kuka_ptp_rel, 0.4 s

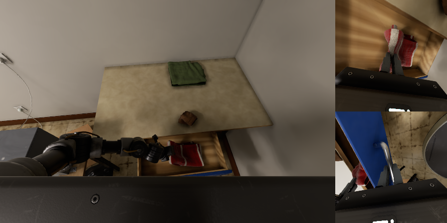R joints -15 14 -83 70 62 -20 123, 173 -105 729, 70 8 -71, -70 -8 -71, 12. L joints 34 17 -97 90 -18 -46 128, 346 -18 806, 25 -39 -89, 10 -90 42, 8. Torso joints 945. Base. Head 0 58. Camera 120 0 1626, 53 0 -85, 0 -100 0

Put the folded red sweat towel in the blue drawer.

R: PTP_REL {A1 0.02, A2 -0.05, A3 0.03, A4 -0.19, A5 -0.08, A6 0.06, A7 0.14}
R: GRIP(0.0)
L: PTP_REL {A1 -0.64, A2 1.14, A3 -2.14, A4 -2.96, A5 3.45, A6 2.96, A7 -2.24}
L: GRIP(4.2)
